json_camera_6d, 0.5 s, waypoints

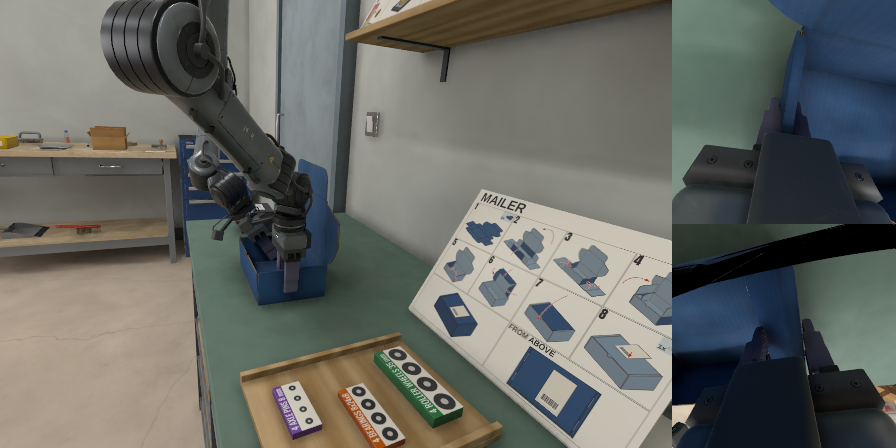R -108 124 798, -8 94 32, 40 33 -86, 44. L -175 78 991, 44 78 45, 39 29 -87, 13. Base. Camera 395, 6 -96 -29
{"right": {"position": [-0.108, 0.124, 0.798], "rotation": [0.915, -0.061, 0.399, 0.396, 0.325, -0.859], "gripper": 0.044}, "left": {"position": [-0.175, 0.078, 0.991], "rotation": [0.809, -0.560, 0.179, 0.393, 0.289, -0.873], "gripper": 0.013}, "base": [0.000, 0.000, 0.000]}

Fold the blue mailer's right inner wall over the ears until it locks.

{"right": {"position": [-0.102, 0.144, 0.799], "rotation": [0.911, -0.224, 0.345, 0.400, 0.288, -0.870], "gripper": 0.008}, "left": {"position": [-0.176, 0.083, 0.992], "rotation": [0.788, -0.595, 0.158, 0.393, 0.288, -0.873], "gripper": 0.004}, "base": [0.000, 0.000, 0.000]}
